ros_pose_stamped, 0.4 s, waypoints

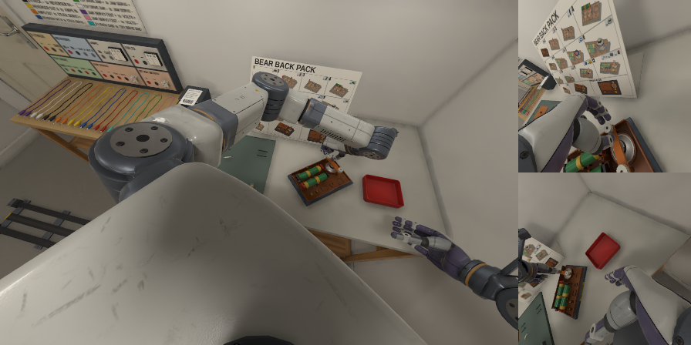R 444 -135 146, -18 89 -41, 79 -11 -60, 96, tips 15 -12 123, 21 106 124, 4 106 125, -13 107 122, -28 104 102. L 574 149 71, 0 0 -100, -28 -96 0, 24, tips 15 -28 125, 24 -66 125, 7 -67 125, -9 -40 66, -22 -39 60. Base. Head 47 60. Camera 95 48 633, 33 36 -87, 74 -68 0
right_pose: {position: {x: 0.4435, y: -0.1354, z: 0.1462}, orientation: {x: -0.726, y: -0.422, z: -0.173, w: 0.515}}
right_gripper: {position: 0.0960}
right_thumb: {thumb_x: 0.0150, thumb_y: -0.0121, thumb_z: 0.1231}
right_index: {index_x: 0.0211, index_y: 0.1057, index_z: 0.1242}
right_middle: {middle_x: 0.0040, middle_y: 0.1064, middle_z: 0.1253}
right_ring: {ring_x: -0.0125, ring_y: 0.1067, ring_z: 0.1216}
right_little: {little_x: -0.0281, little_y: 0.1044, little_z: 0.1022}
left_pose: {position: {x: 0.5739, y: 0.1489, z: 0.0713}, orientation: {x: -0.990, y: 0.144, z: 0.001, w: 0.000}}
left_gripper: {position: 0.0240}
left_thumb: {thumb_x: 0.0150, thumb_y: -0.0275, thumb_z: 0.1247}
left_index: {index_x: 0.0239, index_y: -0.0663, index_z: 0.1254}
left_middle: {middle_x: 0.0068, middle_y: -0.0668, middle_z: 0.1253}
left_ring: {ring_x: -0.0095, ring_y: -0.0397, ring_z: 0.0664}
left_little: {little_x: -0.0215, little_y: -0.0388, little_z: 0.0595}
base: {forward: 0.0000, left: 0.0000, turn_left: 0.000}
head: {pan: 0.826, tilt: 1.055}

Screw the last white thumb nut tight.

right_pose: {position: {x: 0.4433, y: -0.1352, z: 0.1463}, orientation: {x: -0.726, y: -0.422, z: -0.173, w: 0.515}}
right_thumb: {thumb_x: 0.0149, thumb_y: -0.0120, thumb_z: 0.1231}
right_index: {index_x: 0.0211, index_y: 0.1056, index_z: 0.1243}
right_ring: {ring_x: -0.0126, ring_y: 0.1067, ring_z: 0.1216}
right_little: {little_x: -0.0281, little_y: 0.1043, little_z: 0.1022}
left_pose: {position: {x: 0.5736, y: 0.1493, z: 0.0684}, orientation: {x: -0.989, y: 0.148, z: 0.001, w: 0.000}}
left_gripper: {position: 0.0124}
left_thumb: {thumb_x: 0.0150, thumb_y: -0.0335, thumb_z: 0.1247}
left_index: {index_x: 0.0239, index_y: -0.0613, index_z: 0.1254}
left_middle: {middle_x: 0.0068, middle_y: -0.0618, middle_z: 0.1253}
left_ring: {ring_x: -0.0095, ring_y: -0.0397, ring_z: 0.0665}
left_little: {little_x: -0.0210, little_y: -0.0388, little_z: 0.0590}
